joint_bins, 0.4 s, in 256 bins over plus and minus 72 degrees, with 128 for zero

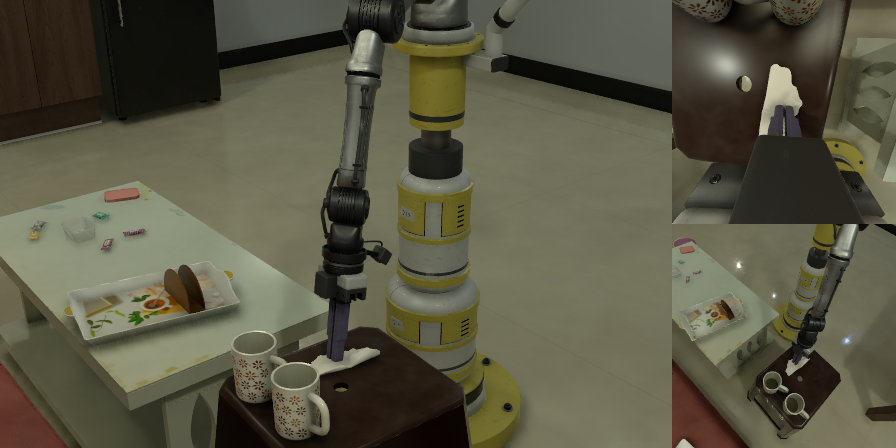R joints -31 92 -2 68 -12 10 45, 480 282 493, 20 8 -98, -4 -99 -9, 3. Camera 1159 1208 1241, -54 -73 -42, -80 61 -3

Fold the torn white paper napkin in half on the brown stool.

130 127 127 131 166 123 90 66
